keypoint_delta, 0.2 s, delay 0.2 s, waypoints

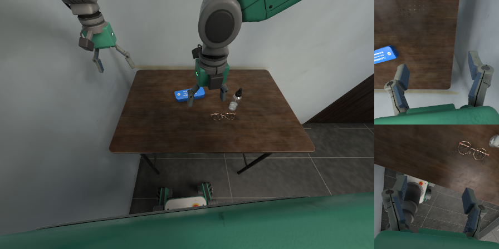R 63 299 293, 3 100 4, 98 -3 17, 94. L -267 279 444, 3 100 -2, -98 3 -19, 99. Camera 508, 0 83 55, 100 0 0

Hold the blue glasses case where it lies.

R491511506540503514480494525 L511515509537504485493496509
